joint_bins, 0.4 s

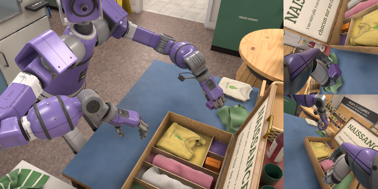R joints 71 83 -43 142 70 -54 26, 398 -191 990, 8 7 -99, 81 57 11, 52, tips 15 13 124, 21 80 125, 4 81 126, -13 81 122. L joints 80 37 -50 98 35 -79 5, 610 180 916, 15 37 -92, -85 53 7, 33, tips 16 -23 124, 21 -71 126, 4 -71 126, -12 -66 121. Torso joints 416. Base. Camera 694 -704 1699, -33 67 -66, 89 45 0

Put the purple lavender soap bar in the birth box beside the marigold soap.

128 128 128 128 128 128 128 138 128 128 128 128 128 128 128 128 128 128 128 128 136 123 127 119 153 141 88 47 127 133 130 128 126 129 128 126 128 128 128 128 128 128 128 128
